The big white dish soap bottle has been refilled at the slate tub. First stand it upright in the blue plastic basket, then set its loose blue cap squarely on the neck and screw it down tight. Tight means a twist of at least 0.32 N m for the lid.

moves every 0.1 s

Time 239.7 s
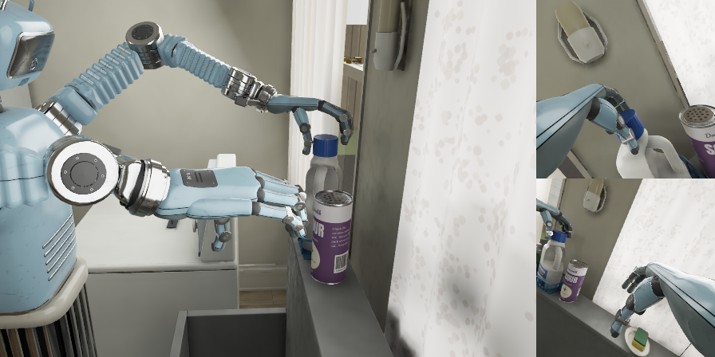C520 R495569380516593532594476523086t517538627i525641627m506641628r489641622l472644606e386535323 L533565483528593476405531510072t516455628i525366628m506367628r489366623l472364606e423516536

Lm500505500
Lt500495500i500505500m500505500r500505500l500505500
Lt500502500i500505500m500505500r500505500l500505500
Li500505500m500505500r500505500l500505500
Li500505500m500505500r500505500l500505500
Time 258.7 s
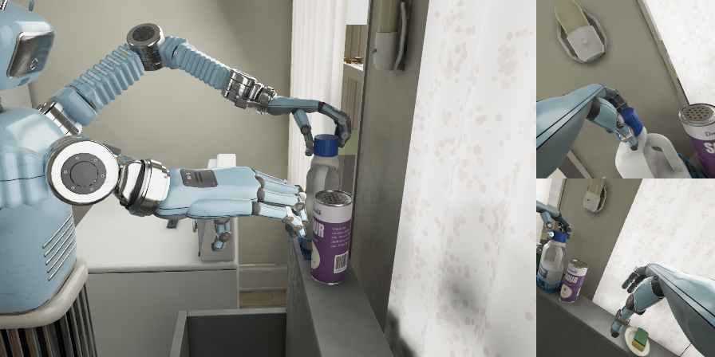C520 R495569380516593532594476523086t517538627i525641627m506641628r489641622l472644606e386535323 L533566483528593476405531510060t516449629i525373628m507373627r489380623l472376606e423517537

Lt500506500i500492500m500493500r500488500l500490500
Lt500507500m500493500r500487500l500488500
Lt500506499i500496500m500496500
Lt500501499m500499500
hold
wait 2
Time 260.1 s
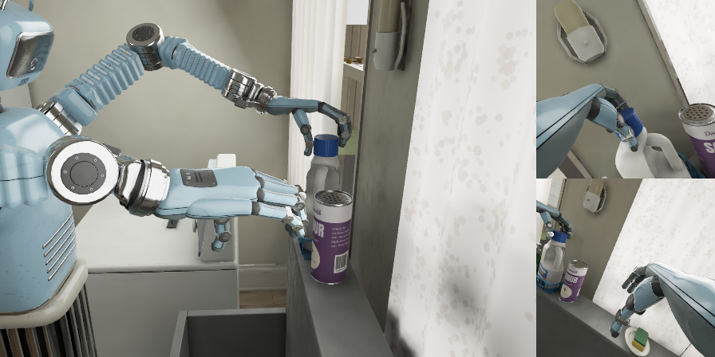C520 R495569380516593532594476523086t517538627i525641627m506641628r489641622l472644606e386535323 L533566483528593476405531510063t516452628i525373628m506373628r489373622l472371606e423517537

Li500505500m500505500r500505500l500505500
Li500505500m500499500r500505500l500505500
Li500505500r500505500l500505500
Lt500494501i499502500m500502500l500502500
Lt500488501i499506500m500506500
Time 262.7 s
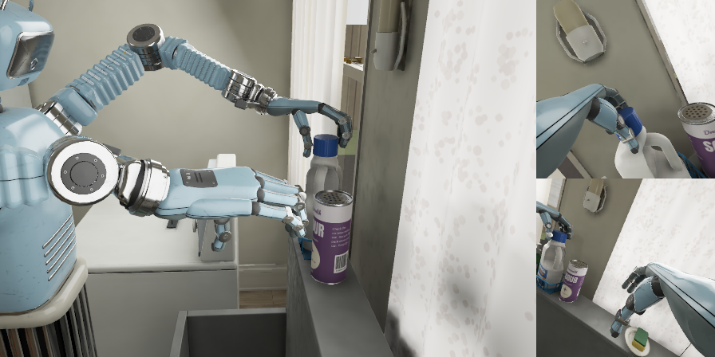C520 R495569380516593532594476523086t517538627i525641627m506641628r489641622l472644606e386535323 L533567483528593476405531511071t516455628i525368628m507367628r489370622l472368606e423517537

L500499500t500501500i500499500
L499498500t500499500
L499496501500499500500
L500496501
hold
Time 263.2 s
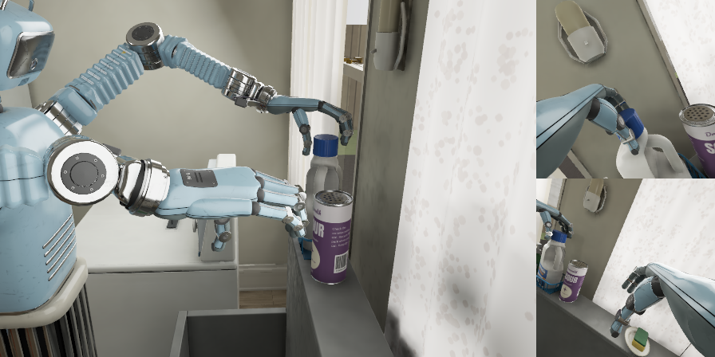C520 R495569380516593532594476523086t517538627i525641627m506641628r489641622l472644606e386535323 L533566483528593476405531510073t516455628i525366628m507366627r489367622l472364606e423516536

hold
Lt500497500i500504500m500505501r500505500l500504500
Ll500505500
Lt500497500i500504500m500505500r500505500l500505500
Lt500497500i500505500m500505500r500505500l500505500
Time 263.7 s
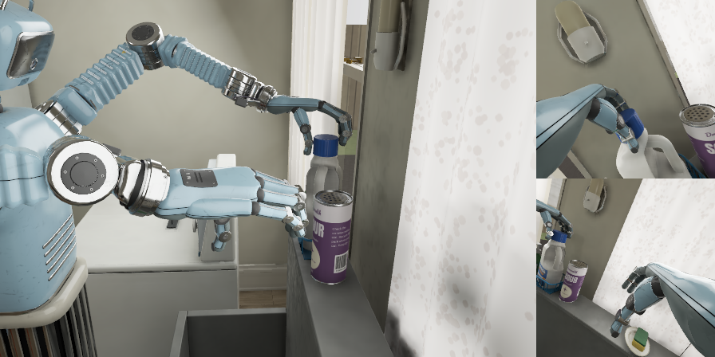C520 R495569380516593532594476523086t517538627i525641627m506641628r489641622l472644606e386535323 L533566483528593476405531510065t516453628i525371628m506372627r489372622l472369606e423516536

Lt500501500m500505500r500505500l500505500
Li500505500m500505500r500505500l500505500
Li500505500m500500499r500505500l500505500
Li499500500m500499500r500505500l500505500
Lt500495500i499502500m500502500r500502500l500502500
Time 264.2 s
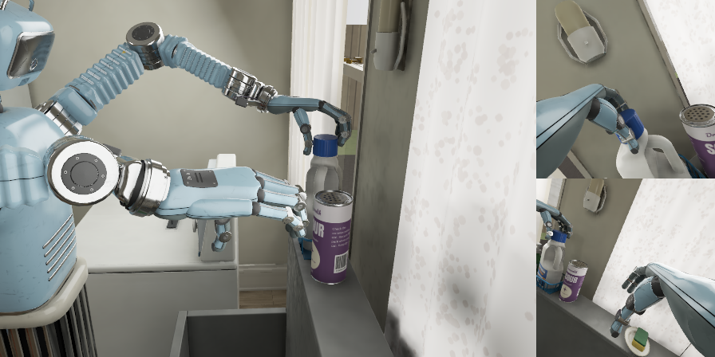C520 R496569380516593532594476523086t517538627i525641627m506641628r489641622l472644606e386535323 L534566483528593476405531510063t516454628i525375628m506374627r489380622l472377606e423516536

Lt501488501i499506500m500505500
Lt501483500i500511499m500507499
Li500511499
L500500500500499501500t500487499i499513499m500509499r499502500l500501500
Lt500487499l500502500
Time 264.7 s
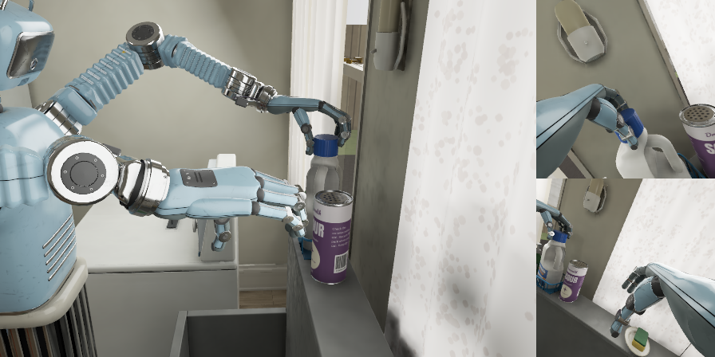C520 R495569380516593532594476523086t517538627i525641627m506641628r489641622l472644606e386535323 L533566483527593477405530509056t516448628i525376628m507375627r489381622l472378606e423516536

L500500500500500500500
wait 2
Lt500490500i499511499m500507499
Lt500496500i500504500m500503500
Lt500501500i500499500m500499500r500499500l500499500
Lt500503500i500497500m500497500r500497500l500497500
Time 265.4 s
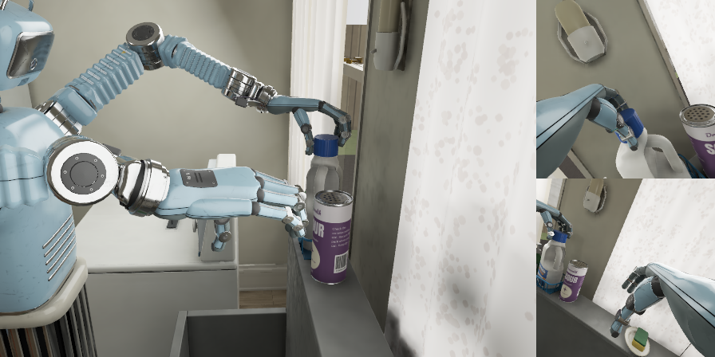C520 R495569380516593532594476523086t517538627i525641627m506641628r489641622l472644606e386535323 L533566483528593476405531509059t516450628i525374628m507374628r488381622l472379606e423516536

Lt500505500i500495500m500495500r500494500l500494500
Lt500507500i500492500m500492500r500485500l501488500
Lt500507499i500494500m500494500
Lt500503500m500497500
Lt500499500l500496500
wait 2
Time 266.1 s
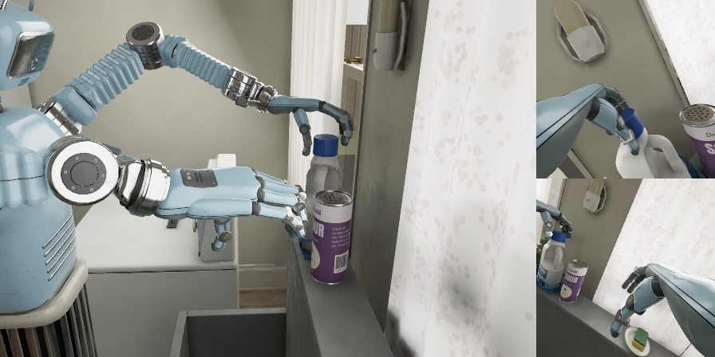C520 R495569380516593532594476523086t517538627i525641627m506641628r489641622l472644606e386535323 L533566483527593476405530510073t516456628i525367628m507366628r488366622l473364607e423516536

Lt500497500i500504500m500505500r501505500l500504500
hold
Lt500497500i500505500m500505500r500505500l500504499
Lt500497500i500505500m500505500r500505500l500504499
Lt500497500i500505500m500505500r500505500l500504500
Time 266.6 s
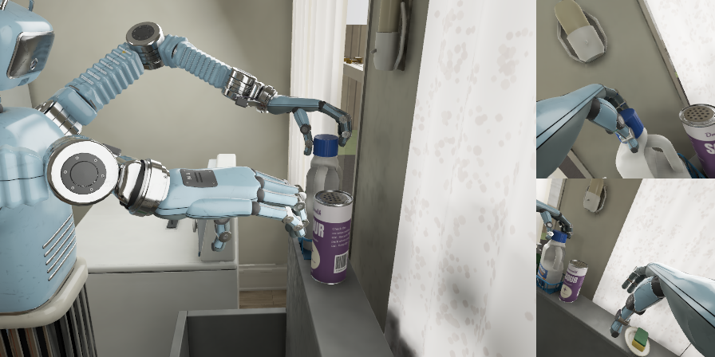C520 R495569380516593532594476523086t517538627i525641627m506641628r489641622l472644606e386535323 L533566483527593476405530510062t516452628i525373628m507373628r489373622l473370606e423516536

Lt500502500i500505500m500505500r500505500l500505500
Li499500500m500500499r500505500l500505500
Lt500496500i499503500m500501500l500504500
Lt501487500i499506499m500503499
Lt501482500i500511500m500506500
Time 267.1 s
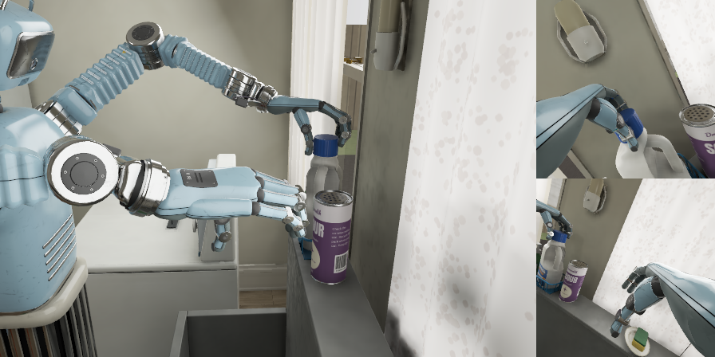C520 R495569380516593532594476523086t517538627i525641627m506641628r489641622l472644606e386535323 L533566483527593476405530510058t516449628i524375627m507375627r489379622l473376606e423516536

hold
Lt500485499i499513499m500509499r500502500l500503500
hold
Lr500502500l500502500
hold
hold
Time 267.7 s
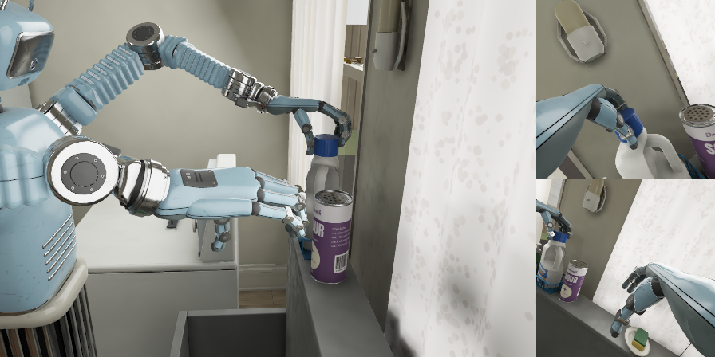C520 R495569380516593532594476523086t517538627i525641627m506641628r489641622l472644606e386535323 L533566483528593476405531509056t516447628i525375628m507374627r489381622l473379606e423517536

hold
hold
L499499501
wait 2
Lt501489500i499511499m500507499
Lt500496500i500504500m500503500
Lt500501500i500499500m500499500r500499500l500499500
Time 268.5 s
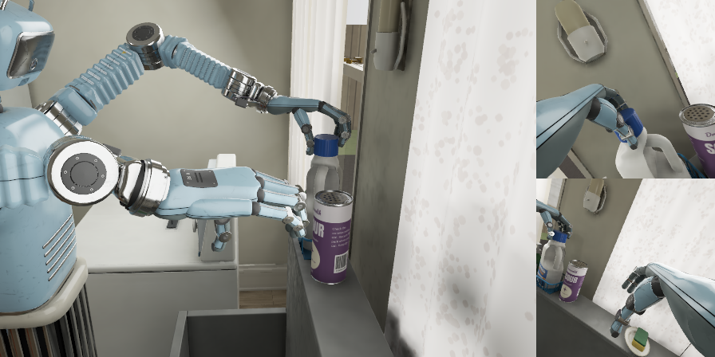C520 R495569380516593532594476523086t517538627i525641627m506641628r489641622l472644606e386535323 L533566483528593476405531509056t516447628i525375628m507374627r489381622l473379606e423517536

Lt500503500i500497500m500497500r500497500l500497500
Lt500504500i500495500m500495500r500494500l500494500
Lt500506500i500493500m500493500r500486500l500489500
Lt500506500m500495500
Lt500505499
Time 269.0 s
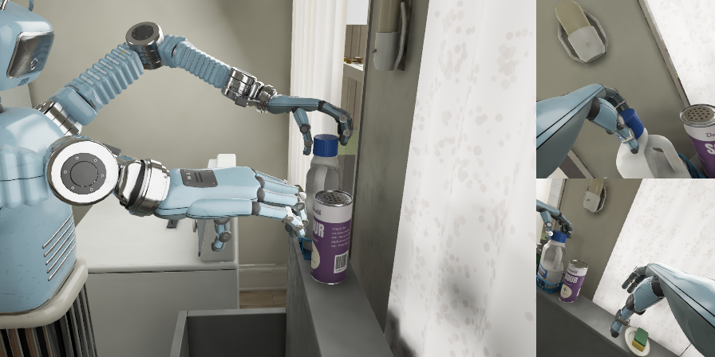C520 R495569380516593532594476523086t517538627i525641627m506641628r489641622l472644606e386535323 L533566483528593476405530509071t516455628i525367628m507367628r489368622l472368606e423516536

Lt500501500l500495500
Lt500499500
Ll500498500
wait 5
L500500499
hold
hold
hold
L499500501t500497500i500504500m500505500r500505500l500505500
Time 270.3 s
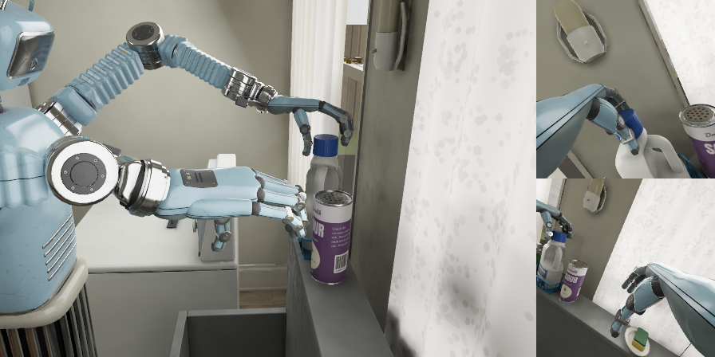C520 R495569380516593532594476523086t517538627i525641627m506641628r489641622l472644606e386535323 L533566483527593476405530510073t516456628i525366628m507367628r489366622l472364606e423516536

hold
Lt500497500i500504500m500505500r500505500l500505500
Lt500497500i500504500m500505500r500505500l500505500
Lt500497500i500504500m500505500r500505500l500505500
Lt500502500i500504500m500505500r500505500l500505500
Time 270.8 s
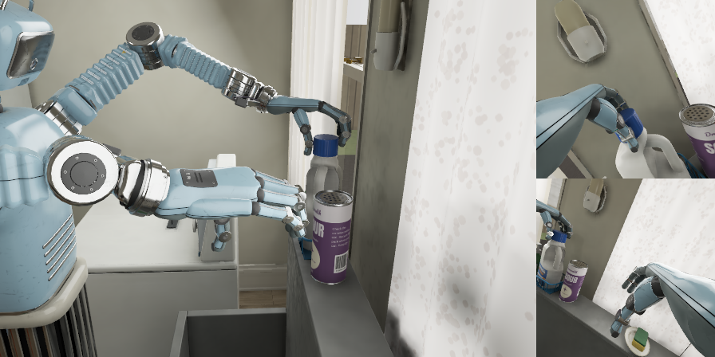C520 R495569380516593532594476523086t517538627i525641627m507641628r489641622l472644606e386535323 L533566483527593476405530510062t516452628i525373628m507374628r489374622l472372606e423516536

Li500505500m500500499r500505500l500505500
Li500505500r500505500l500505500
Lt500499500i500501500m500501500r500503500l500502500
Lt500492500i499504500m500504500
Lt501485500i499508499m500506500
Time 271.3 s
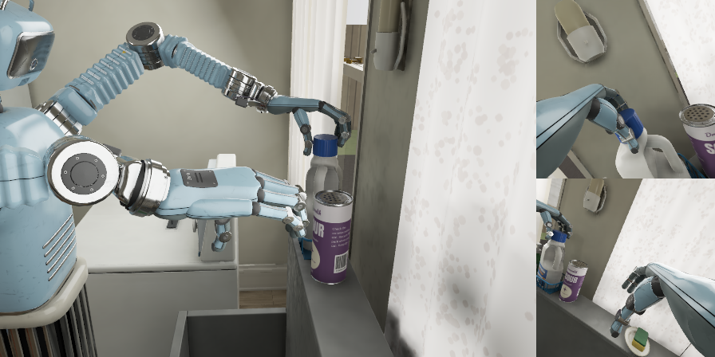C520 R496569380516593532594476523086t517538627i525641627m506641628r489641622l472644606e386535323 L533566483527593476405530510060t516452628i525376628m507375627r489380622l472378606e423516536

Lt501484500i499511499m500506499
Lt501484500i499513499m500509499r500501500l500501500
Lm500510499r500502500l500502500
L500500500i499514499
Lt500487499
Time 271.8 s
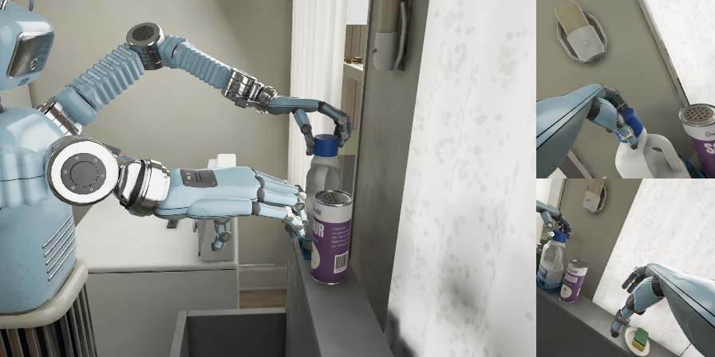C520 R495569380516593532594476523086t517538627i525641627m506641628r489641622l472644606e386535323 L533566483528593476405531510055t516447629i525376628m507375627r489382622l472379606e423517536

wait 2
Lt500493500i499508500m500506500
Lt500499500i500501500m500501500
Lt500502500i500498500m500498500r500498500l500498500
Lt500503500i500496500m500496500r500495500l500495500
Lt500506500i500492500m500492500r500489500l500489500
Lt500507500i500491500m500493500r500486500l500486500
Lt501507499i500495500m500496500
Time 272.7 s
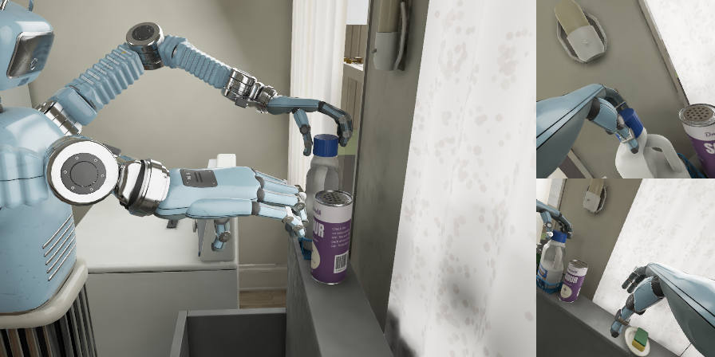C520 R495569380516593532594476523086t517538627i525641627m506641628r489641622l472644606e386535323 L533566483527593476405530510070t516454629i525367628m507367628r489371622l472368607e423516536

Lt501501499
Li500501500
Lt500498500
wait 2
Lt500495500i500504500m500505500r500505500l500504500
hold
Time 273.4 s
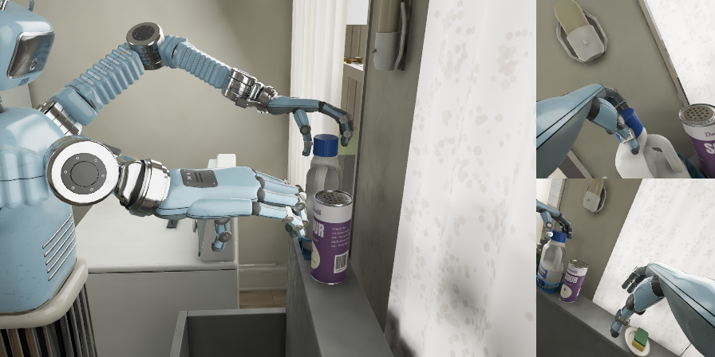C520 R495569380516593532594476523086t517538627i525641627m506641628r489641622l472644606e386535323 L533566483527593476405530510071t516455628i525367628m507367627r489367622l472364607e423516536

Li500504500m500505500r500505500l500504500
Lt500501500i500504500m500505500r500505500l500504500
Li500504500m500505500r500505500l500504500
Li500505500m500505500r500505500l500504500
Li500505500m500499500r500505500l500504500
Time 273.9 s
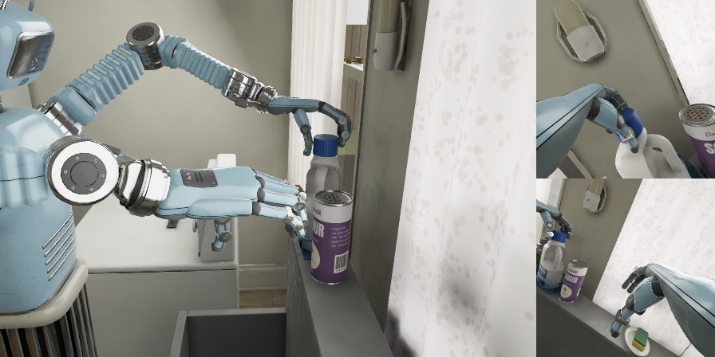C520 R496569380516593532594476523086t517538627i525641627m506641628r489641622l472644606e386535323 L533566483527593476405530510062t516453628i525374628m507375628r489375622l472371607e423516536

Li500505500r500505500l500504500
Lt500498500i500501499m500501499l500505500
Lt500491501i499504500m500505500
Lt500484500i499509499m500507499
Lt500483500i499511499m500507499
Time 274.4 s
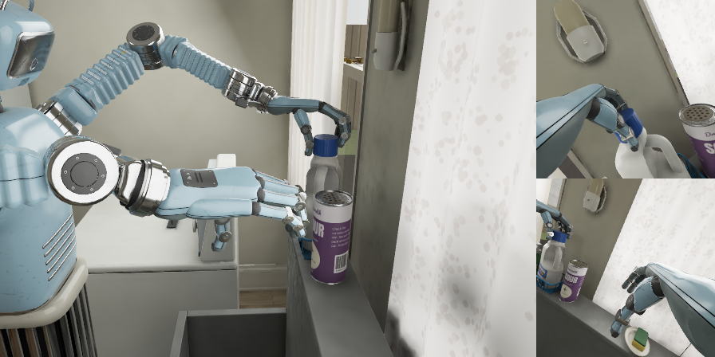C520 R496569380516593532594476523086t517538627i525641627m506641628r489641622l472644606e386535323 L533566483527593476405530510057t516450628i525376627m507375627r489380622l472377606e423516536

Lt500484499i499513499m500508499r500501500l500501500
Lm500509499r500502500l500502500
Li499514499
hold
hold
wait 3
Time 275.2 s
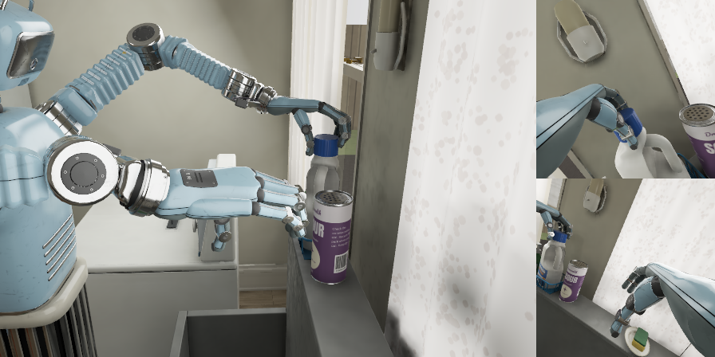C520 R495569380516593532594476523086t517538627i525641627m507641628r489641622l472644606e386535323 L533566483528593476405531509056t516448628i525376627m507375627r489382622l472379606e423517536

L500499501
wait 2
Lt501489500i499511500m500508500
Lt500496500i500504500m500503500
Lt500501500i500499500m500499500r500499500l500499500
Lt500503500i500497500m500497500r500497500l500497500
Lt500504500i500495500m500495500r500494500l500494500
